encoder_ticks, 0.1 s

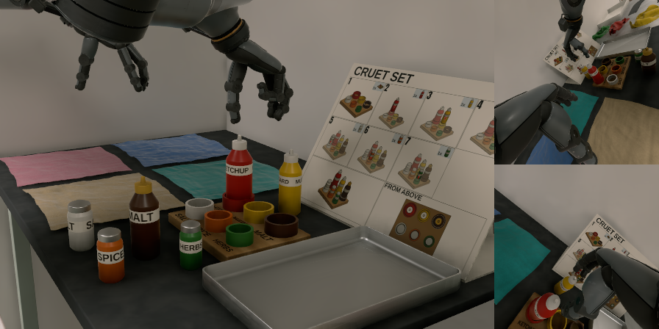R joints 48 38 -45 83 -146 68 -134, 648 -86 195, 0 -1 -100, 100 -1 0, 64, tips 17 6 124, 27 87 125, 6 87 125, -13 40 66. L joints 10 65 -32 135 43 -58 24, 473 171 225, 2 0 -100, -82 58 -1, 96, tips 17 13 122, 29 -106 123, 6 -107 125, -18 -107 121. Torso joints 787. Base. Camera 107 -919 390, 51 81 -28, 85 -53 1
2597,2481,1541,2988,382,2826,521,64,17,6,124,27,87,125,6,87,125,-13,40,66,2158,2793,1683,3580,2533,1392,2326,96,17,13,122,29,-106,123,6,-107,125,-18,-107,121,787,0,0,2048

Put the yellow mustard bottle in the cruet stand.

2627,2464,1546,2898,406,2786,470,65,16,6,124,27,87,125,6,87,125,-13,40,67,2157,2793,1683,3580,2533,1393,2326,96,17,13,122,29,-106,123,6,-107,125,-18,-107,121,787,0,0,2048
